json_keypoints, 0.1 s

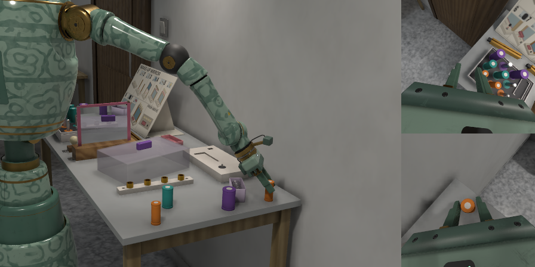R 102 -857 47, 8 -62 -78, -99 -14 2, 36. L 544 292 203, 60 -17 -78, -25 -97 1, 34. Base. Camera -1317 -1070 634, 91 29 -28, 31 -95 3
{"right": {"points": [93.0, -782.8, 141.3, 129.8, -852.9, 46.8, 74.3, -860.8, 47.7]}, "left": {"points": [471.6, 312.4, 296.8, 537.4, 266.3, 203.7, 550.9, 318.2, 203.0]}, "base": [0.0, 0.0, 0.000]}

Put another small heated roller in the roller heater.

{"right": {"points": [93.3, -783.2, 140.9, 121.9, -854.4, 46.6, 82.7, -860.0, 47.2]}, "left": {"points": [471.7, 312.4, 296.6, 537.5, 266.4, 203.5, 551.0, 318.3, 202.8]}, "base": [0.0, 0.1, 0.000]}
